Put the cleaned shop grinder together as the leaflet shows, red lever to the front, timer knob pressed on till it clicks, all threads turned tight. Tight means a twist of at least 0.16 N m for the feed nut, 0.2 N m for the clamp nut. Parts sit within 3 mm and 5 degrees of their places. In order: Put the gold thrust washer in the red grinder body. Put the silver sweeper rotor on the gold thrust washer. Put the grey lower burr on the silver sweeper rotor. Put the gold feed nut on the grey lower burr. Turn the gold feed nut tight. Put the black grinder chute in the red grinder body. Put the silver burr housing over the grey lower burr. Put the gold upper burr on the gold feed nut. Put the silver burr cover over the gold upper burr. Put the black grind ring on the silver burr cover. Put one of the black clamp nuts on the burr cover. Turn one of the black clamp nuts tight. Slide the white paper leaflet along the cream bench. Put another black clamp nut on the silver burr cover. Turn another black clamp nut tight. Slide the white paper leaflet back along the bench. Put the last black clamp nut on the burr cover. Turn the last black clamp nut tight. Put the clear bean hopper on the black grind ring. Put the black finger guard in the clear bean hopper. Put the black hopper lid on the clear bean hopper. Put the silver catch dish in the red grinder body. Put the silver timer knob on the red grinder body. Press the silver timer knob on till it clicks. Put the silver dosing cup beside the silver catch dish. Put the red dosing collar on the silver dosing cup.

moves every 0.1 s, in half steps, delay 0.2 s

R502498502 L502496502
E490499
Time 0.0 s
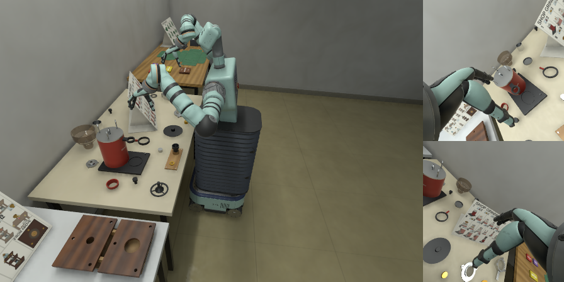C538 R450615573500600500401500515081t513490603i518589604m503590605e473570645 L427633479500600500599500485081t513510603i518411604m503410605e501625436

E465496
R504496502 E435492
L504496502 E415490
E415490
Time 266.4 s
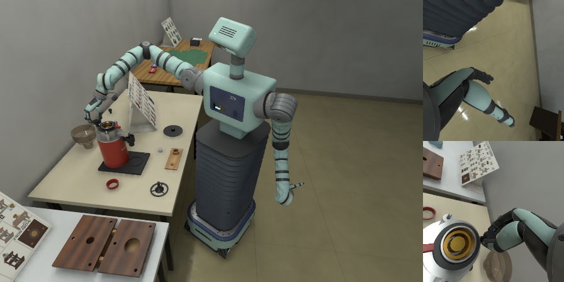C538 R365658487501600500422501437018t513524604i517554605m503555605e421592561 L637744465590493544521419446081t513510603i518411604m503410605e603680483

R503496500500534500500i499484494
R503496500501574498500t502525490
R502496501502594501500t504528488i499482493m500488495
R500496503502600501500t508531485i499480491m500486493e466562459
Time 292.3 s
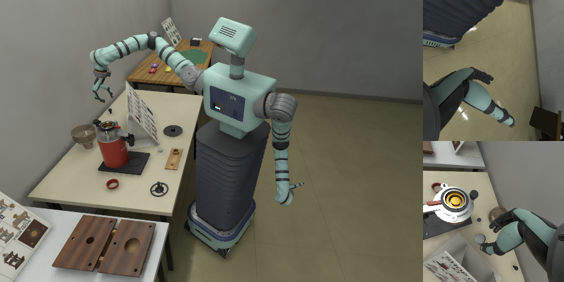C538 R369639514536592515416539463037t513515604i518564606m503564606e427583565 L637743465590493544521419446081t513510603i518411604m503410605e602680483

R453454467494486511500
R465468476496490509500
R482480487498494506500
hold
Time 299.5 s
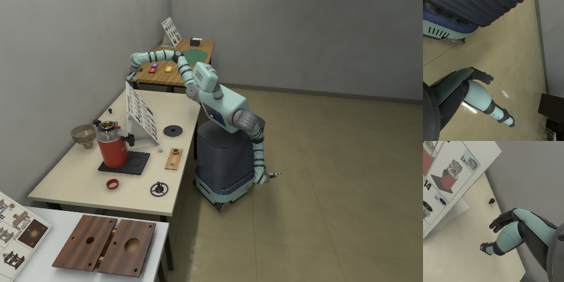C538 R366685640522597509410523462037t513515604i518564606m503564606e447636666 L638796535597493522507418443081t513510603i518411604m503410605e595732562

R414536472493478517500
R417536466494480515500
R419538461494482513500
R422538453494484513500
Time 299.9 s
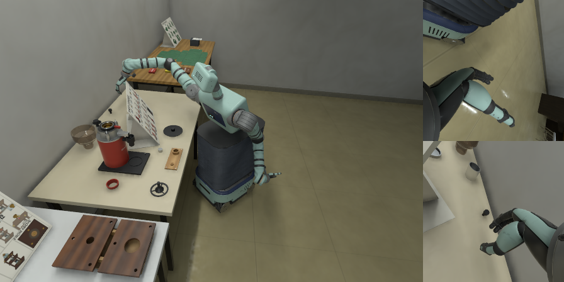C538 R346694633511599505416512446037t513515604i518564606m503564606e431650661 L638796535597493522507419442081t513510603i518411604m503410605e595733562

R427538447494484513500
R443538436495486511500
R458540432496490509500
R478542456497494507500
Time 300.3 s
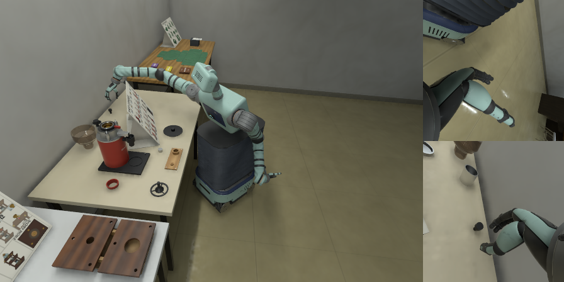C538 R330703621503600501423503436037t513515604i518564606m503564606e417664648 L638796535597493522507419442081t513510603i518411604m503410605e595733562

R494540484
R501524498
R503506499
hold
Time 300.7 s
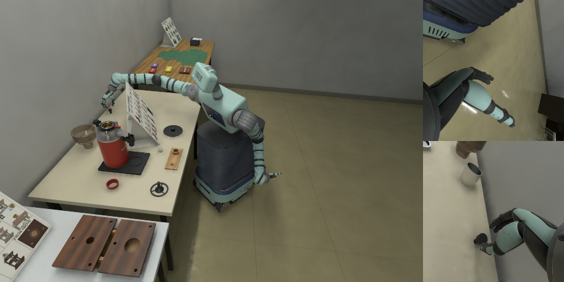C538 R327711615500600500425500434037t513515604i518564606m503564606e415670645 L638796535597493522507418443081t513510603i518411604m503410605e595732562

hold
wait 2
R504496502
hold
hold
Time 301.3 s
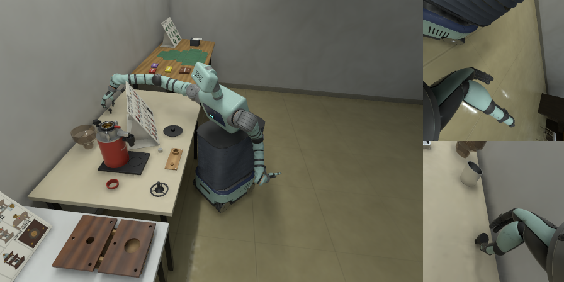C538 R327712615500600500425500434037t513515604i518564606m503564606e415670645 L638796535597493522507419442081t513510603i518411604m503410605e595732562

hold
R503510499
R501524498
R501526498
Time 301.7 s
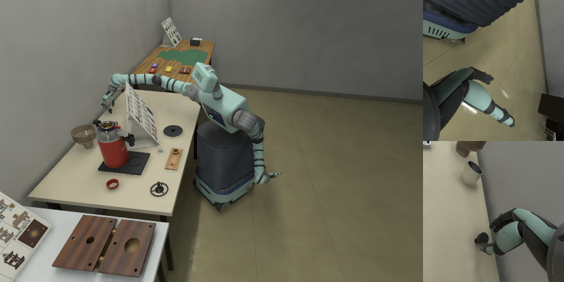C538 R327713615500600500425500434037t513515604i518564606m503564606e415670645 L638796535597493522507419442081t513510603i518411604m503410605e595732562

R502522501
R503512499
hold
hold
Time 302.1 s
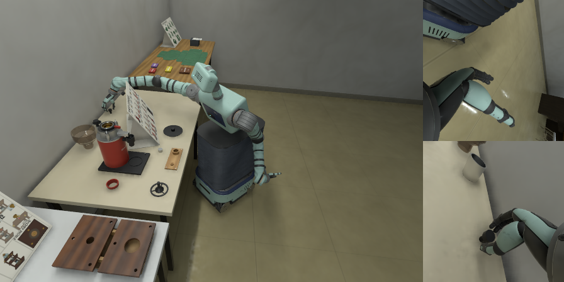C538 R327718615500600500425500434037t513515604i518564606m503564606e415672645 L638796535597493522507419442081t513510603i518411604m503410605e595733562

hold
Rt500506500i500494500m500494500
hold
Ri500494500m500494500
Rt500505500i500493500m500494500
Rt500504500i500494500m500494500
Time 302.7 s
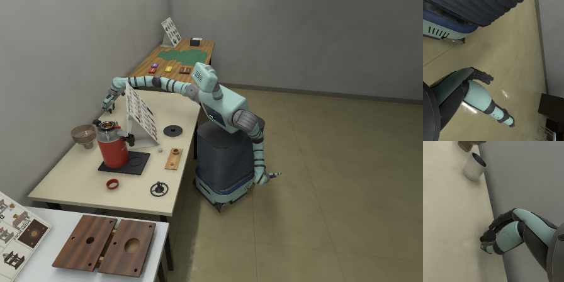C538 R327718615500600500425500434027t513519605i518559606m503559606e415673645 L638796535597493522507419442081t513510603i518411604m503410605e595732562

Rt500504500i500493500m500494500
Rt500501499i500497499m500499499
Rt501508498i499494498m500498499
Rt501515496i499491497m500497498
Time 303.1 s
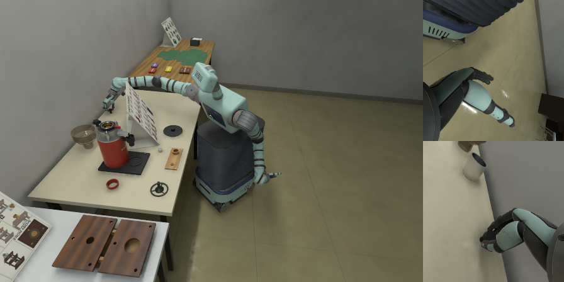C538 R327718615500600500425500434021t513521605i518554606m503554606e415673645 L638796535597493522507419442081t513510603i518411604m503410605e595732562

Rt502519495i499489496m500495498
hold
R504494502i500488496m501494498
R504480502
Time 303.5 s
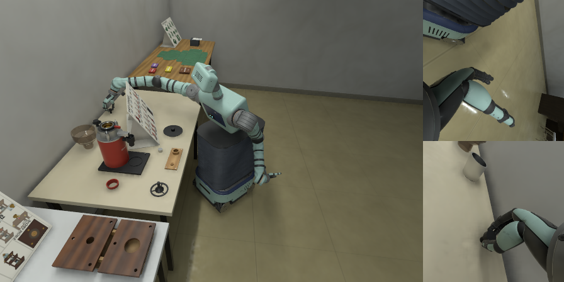C538 R327718615500600500425500434019t513522604i518554606m503554605e415673645 L638796535597493522507419442081t513510603i518411604m503410605e595732562

R504458500
R508434506500498500500
R513414516500496500500
R519404521500494500500
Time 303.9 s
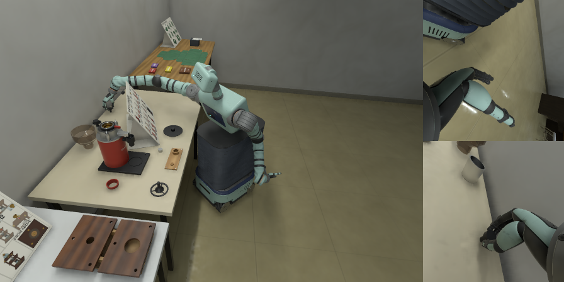C538 R327713615500600500425500434019t513522604i519554606m504554605e415669645 L638796535597493522507419442081t513510603i518411604m503410605e595733562

R523400518500494500500
R525400508500496500500
R528402497500496500500
R532412472500494500500
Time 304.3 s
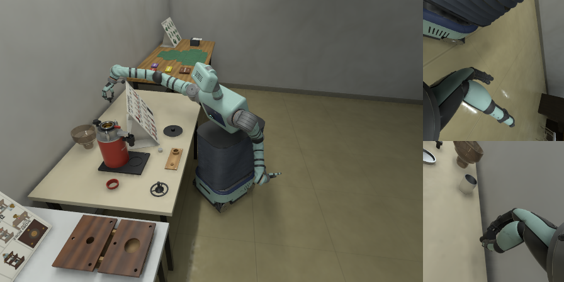C538 R330692620500600500427500431019t513522604i519554606m504554605e417662646 L638796535597493522507419442081t513510603i518411604m503410605e595732562

R537432444500494500500
R540454423500494500500e507484503
R540474413500494500500e501486498
R540486408498494499500
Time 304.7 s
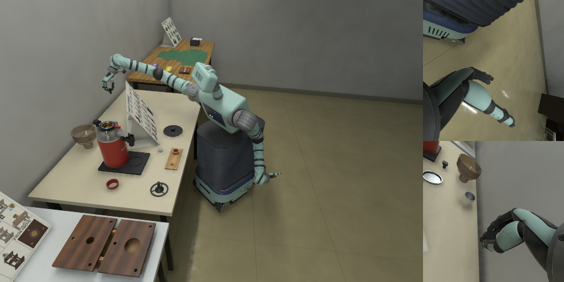C538 R338675611499600500430500428019t513522604i519554606m504554605e418657647 L638796535597493522507419442081t513510603i518411604m503410605e595732562

R540492406498492499500
R542494407498492499500
R544494408498494499500
R544492408498492499500
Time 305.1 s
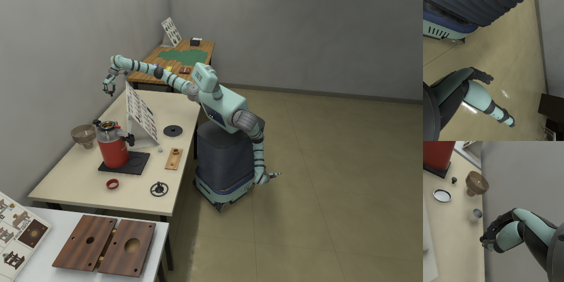C538 R346673591499600500434500425019t513522604i519554606m504554605e417656646 L638796535597493522507419442081t513510603i518411604m503410605e595733562

R545490411500492500500
R541486424500494500500
R533482443498494499500
R522484464
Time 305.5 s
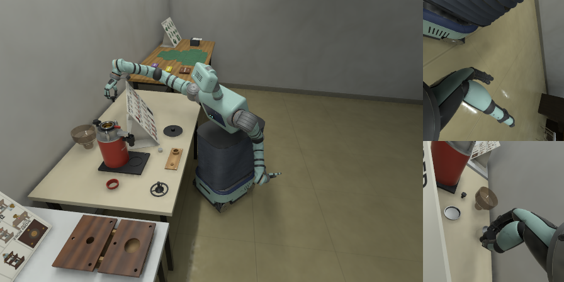C538 R356672571499600501438500422019t513522604i519554606m504554605e414657639 L638796535597493522507419442081t513510603i518411604m503410605e595733562

hold
hold
hold
R504490500 L501496498e505494498
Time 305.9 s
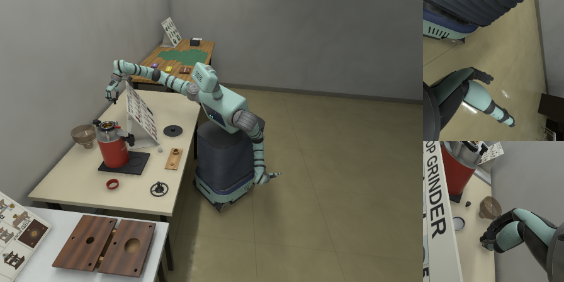C538 R360670565500600500439500420019t513522604i519554606m504554605e413657637 L638796535597493522507419442081t513510603i518411604m503410605e595733562

R506476501499500502500e502488496 L499488497499500502500e518482493
R507460503t503518495i498488496m500495498e504474495 L498476499e527466492
R507450505499500502500e505464493 L500462500499500502500e530456491
R506444502e505456489 L501452498e529450493
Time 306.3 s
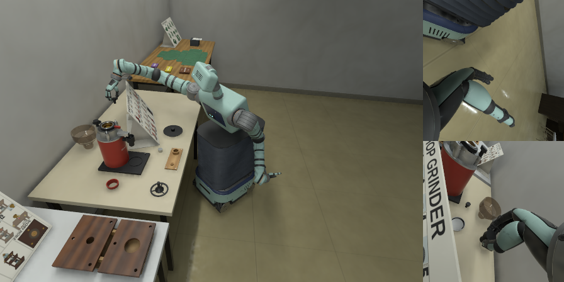C538 R360667565499600499440499420019t513522604i519554606m504554605e414653637 L638794534597494522508418443081t513510603i518411604m503410605e599728561

R504446500e506454487 L501450498e527452494
R503454499e507458488 L502456501e519456495
R501456498e507458490 L502458501e512460498
R501460498e508458491 L503460499e506464501
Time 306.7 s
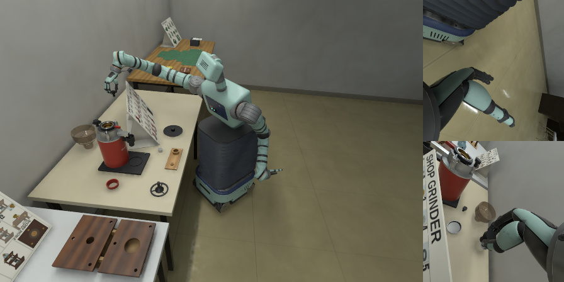C538 R361654566499600499440498420019t514522605i517554605m504554605e416643635 L638784534598495521508418443081t513510603i518411604m503410605e605717560

R502462501e508464491 L502462501e502466501
R502460501e508462491 L502460501e502464501
R503460499e509458489 L502458501e501464503
R503464499e509462489 L502462501e502466501
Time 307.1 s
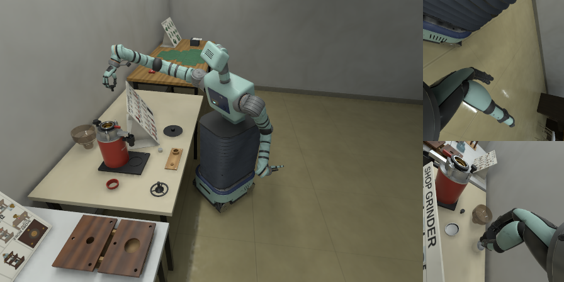C538 R361646566499600499440499420019t514522605i517554605m504554605e418634634 L638775534598495521508418443081t513510603i518411604m503410605e606709560

R501464498e508464486 L502462501e502466501
R501462498e509464484 L502458501e501464503
R501468498t501517494e509464484 L504462502e500464500
R501478498501500498500e508468486 L504472502501500498500e501468492
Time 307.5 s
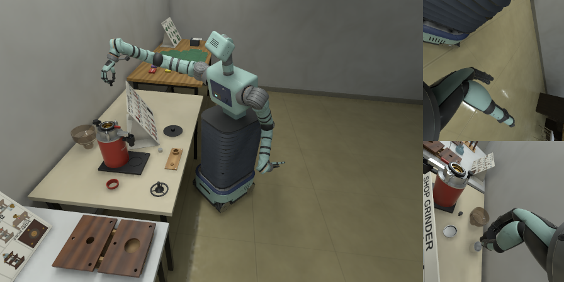C538 R360638566499600499440499420019t514522605i517554605m504554605e420625631 L638766534597495522508418443081t513510603i518411604m503410605e607701561

R501492498e504486486 L504484502e501482492
hold
hold
R500494500
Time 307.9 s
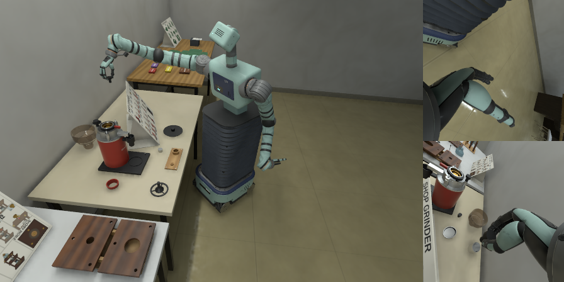C538 R360635565500600500440500420019t514522604i517554605m504554605e421622630 L639761535597493522507418443081t513510603i518411604m503410605e607696560

hold
hold
R506492501 B503503500
R504494500t500517495 B511511499
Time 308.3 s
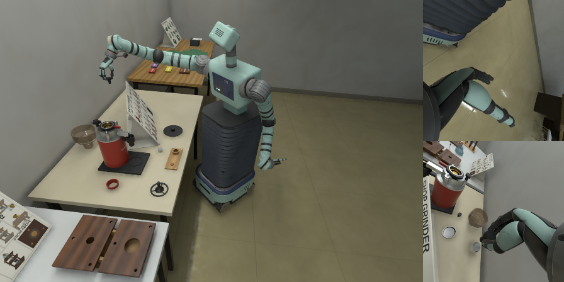C538 R360635565500600500440500420019t514522604i517554605m504554605e421622630 L638761535597493522507418443081t513510603i518411604m503410605e607696560

R502496494502500501500 B520521499
B529529498
B536536498
B540540498
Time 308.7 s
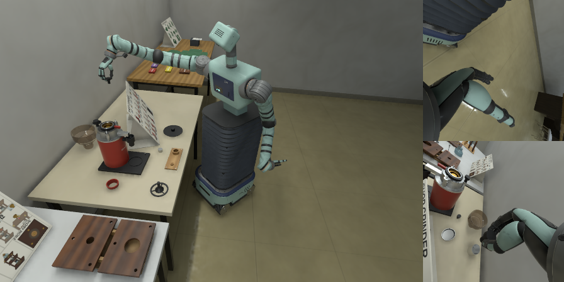C538 R359635558500600499440499420019t513522604i517554605m504554605e420621618 L638761526597494521507418443081t513510603i518411604m503410605e606697548

B541541498
B538538498
B533533498
L502496505500500500500 B526526498
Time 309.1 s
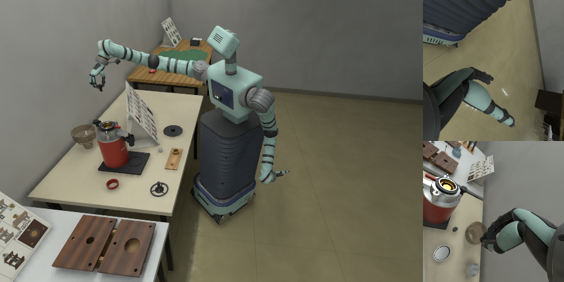C538 R356635532500600500439500421019t513522604i517554605m504554605e418621594 L634761500598493521507418442081t513510603i518411604m503410605e603696523

B516516499
L500496504 B506506500
hold
hold
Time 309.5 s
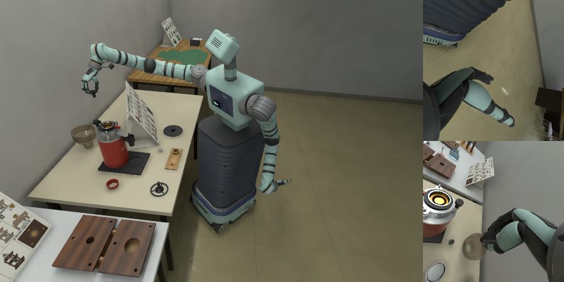C538 R355635519500600501439500421019t513522604i517554605m504554605e417621585 L632761485598493520506419442081t513510603i518411604m503410605e602696512

hold
hold
hold
hold
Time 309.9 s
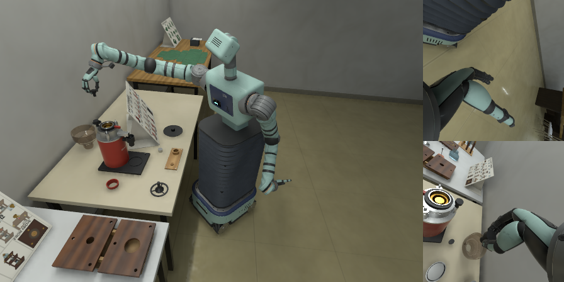C538 R354635521500600500439500421019t513522604i517554605m504554605e417621584 L632761486598493520506418443081t513510603i518411604m503410605e601696512

hold
hold
hold
R522504483500498500500
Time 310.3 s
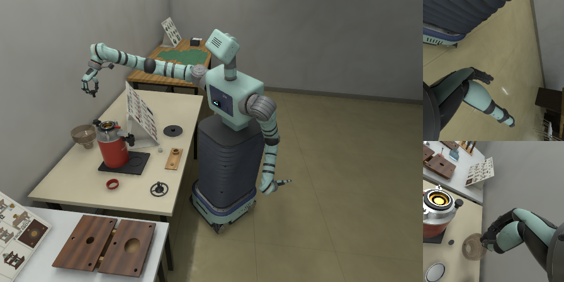C538 R355635521500600500439500421019t513522604i517554605m504554605e417621584 L632761486598493520506418442081t513510603i518411604m503410605e601696512

R544512466500496500500
R560518454500494500500
R572520446500492500500
R577522439500492500500
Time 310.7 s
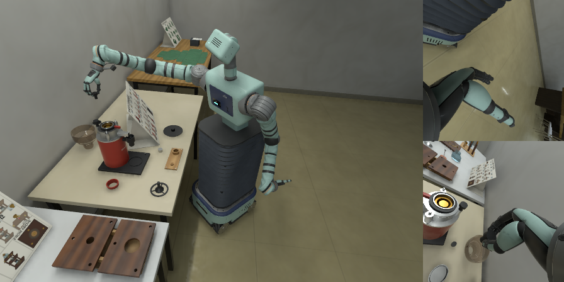C538 R361637516500600500440500420019t513522604i517554605m504554605e417624586 L632761486598493520506419442081t513510603i518411604m503410605e601696512

R577526439501492498500
R575528440499490497500
R567528448498492499500
R541536469500496500500
